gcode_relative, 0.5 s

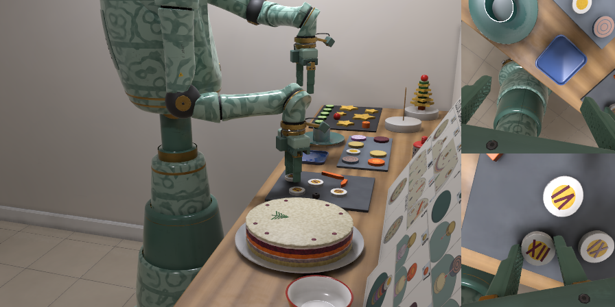R 307 -273 881, 0 -1 -100, 18 -98 1, 39. L 412 -11 1072, 0 0 -100, 0 -100 0, 110. Base. Camera -25 -1534 1391, 12 94 -32, 99 -14 -3

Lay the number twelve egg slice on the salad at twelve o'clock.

T1 G91 G1 X2.3 Y-65.4 Z59.7 A0.1 B-0.2 C1.1 S35.3
